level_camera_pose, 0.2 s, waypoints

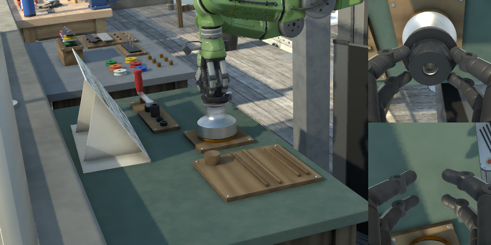R 53 609 1958, 0 100 0, 100 0 2, 30, tips 18 -23 146, 18 23 146, -18 23 146, -18 -22 146. L 53 519 1718, 0 100 1, -21 -1 98, 46, tips 19 31 147, 18 -31 147, -18 -31 147, -18 32 147. Base. Camera 686, -3 34 94, 100 7 0
R513652740500600500600500502030t500500500i500500500m500500500r500500500 L513630679500600501479499598046t500500500i500500500m500500500r500500500 B500500500

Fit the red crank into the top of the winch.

R511651740500600500600500493030i500501500 L513628680500600501479499598047
